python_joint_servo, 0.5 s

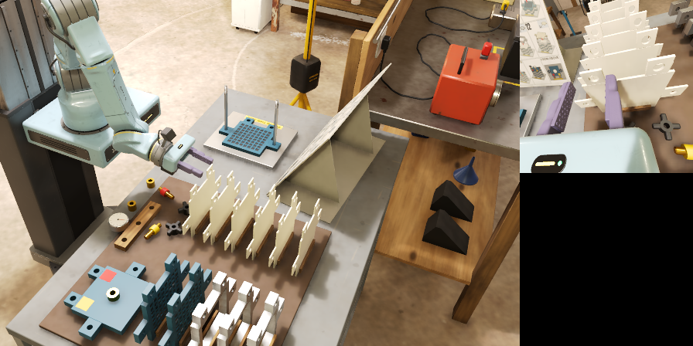R joints 45 38 17 135 128 77 -27, 555 -183 152, 98 0 -21, 0 -100 0, 42. Torso joints 542. Base. Camera 1028 -969 962, -28 69 -66, 91 40 4
arm.servo_j([0.778, 0.657, 0.293, 2.360, 2.233, 1.348, -0.467])
arm.gripper.move(0.042)
torso.move(0.542)
base.move(0.000, 0.000, 0.000)

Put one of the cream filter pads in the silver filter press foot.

arm.servo_j([0.758, 0.671, 0.292, 2.327, 2.253, 1.328, -0.456])
